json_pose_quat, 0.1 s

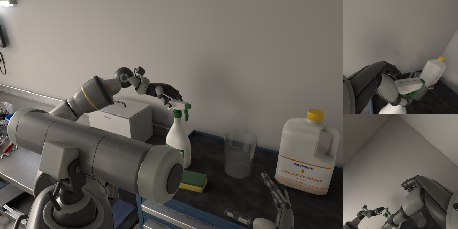R 467 -41 283, -34 94 9, 86 27 43, 81, tips 13 -10 103, 18 89 104, 3 90 105, -11 90 102, -24 88 86. L 462 489 260, 47 -67 -57, -82 -58 0, 45, tips 13 -9 105, 18 -67 105, 3 -67 105, -10 -68 102, -23 -65 92. Camera 238 -396 643, 21 88 -43, 97 -24 -3
{"right": {"position": [0.467, -0.041, 0.283], "rotation": [0.494, -0.256, -0.625, -0.548], "gripper": 0.081, "thumb": [0.013, -0.010, 0.103], "index": [0.018, 0.089, 0.104], "middle": [0.003, 0.090, 0.105], "ring": [-0.011, 0.090, 0.102], "little": [-0.024, 0.088, 0.086]}, "left": {"position": [0.462, 0.489, 0.260], "rotation": [0.214, 0.785, -0.408, 0.413], "gripper": 0.045, "thumb": [0.013, -0.009, 0.105], "index": [0.018, -0.067, 0.105], "middle": [0.003, -0.067, 0.105], "ring": [-0.010, -0.068, 0.102], "little": [-0.023, -0.065, 0.092]}}

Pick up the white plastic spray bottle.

{"left": {"position": [0.467, 0.481, 0.254], "gripper": 0.037, "thumb": [0.013, -0.013, 0.105], "index": [0.018, -0.062, 0.105], "middle": [0.003, -0.062, 0.105], "ring": [-0.010, -0.063, 0.102], "little": [-0.023, -0.060, 0.092]}}
